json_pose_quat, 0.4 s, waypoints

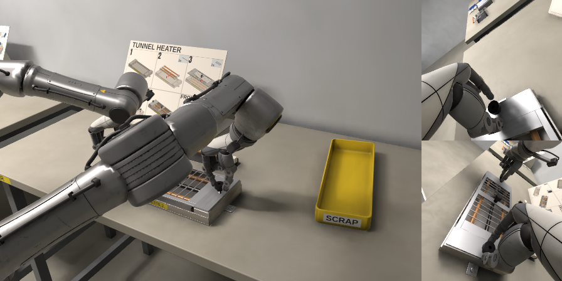R 623 -414 63, 0 0 -100, 20 98 0, 9, tips 16 33 134, 17 68 135, 7 48 68, -11 47 60. L 641 -59 58, 0 0 -100, 9 -100 0, 23, tips 14 -23 134, 16 -78 135, 7 -47 76, -11 -44 68. Base. Camera -92 -833 605, 76 46 -46, 49 -87 -6
{"right": {"position": [0.623, -0.414, 0.063], "rotation": [0.002, -0.099, -0.995, -0.001], "gripper": 0.009, "thumb": [0.016, 0.033, 0.134], "index": [0.017, 0.068, 0.135], "middle": [0.007, 0.048, 0.068], "ring": [-0.011, 0.047, 0.060]}, "left": {"position": [0.641, -0.059, 0.058], "rotation": [0.000, 0.999, 0.046, -0.001], "gripper": 0.023, "thumb": [0.014, -0.023, 0.134], "index": [0.016, -0.078, 0.135], "middle": [0.007, -0.047, 0.076], "ring": [-0.011, -0.044, 0.068]}, "base": [0.000, 0.000, 0.000]}

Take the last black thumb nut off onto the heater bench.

{"right": {"position": [0.622, -0.414, 0.063], "gripper": 0.000, "thumb": [0.017, 0.049, 0.130], "index": [0.019, 0.051, 0.130], "ring": [-0.011, 0.046, 0.061]}, "left": {"position": [0.640, -0.058, 0.058], "rotation": [0.000, 0.940, -0.342, 0.002], "gripper": 0.022, "thumb": [0.014, -0.024, 0.134], "index": [0.016, -0.077, 0.136], "middle": [0.007, -0.047, 0.079], "ring": [-0.011, -0.044, 0.071]}}
